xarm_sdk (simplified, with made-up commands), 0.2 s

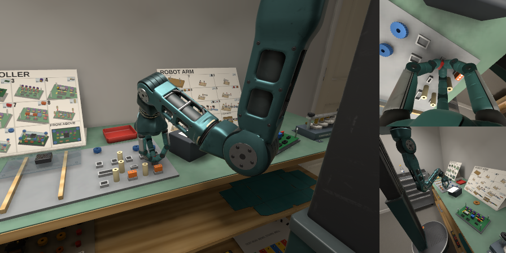R 395 121 34, 0 -7 -100, -100 0 0, 2, tips 0 -13 152, 8 5 151, -5 3 150. Base. Camera -167 290 365, 83 -43 -36, -45 -89 3
arm.set_servo_cartesian([394.5, 120.8, 34.2, -179.8, -3.9, -89.8])
arm.set_gripper_position(14)
arm.move_thumb(0.0, -13.1, 151.9)
arm.move_index(7.9, 4.6, 150.8)
arm.move_middle(-5.4, 3.1, 150.2)
base.move(0.0, 0.0, 0.0)

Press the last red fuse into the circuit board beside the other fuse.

arm.set_servo_cartesian([393.8, 121.5, 38.1, -179.8, -3.8, -89.8])
arm.set_gripper_position(9)
arm.move_thumb(0.0, 4.9, 141.4)
arm.move_index(-7.1, -6.9, 138.7)
arm.move_middle(7.6, -6.9, 140.2)
base.move(0.1, 0.0, 0.0)
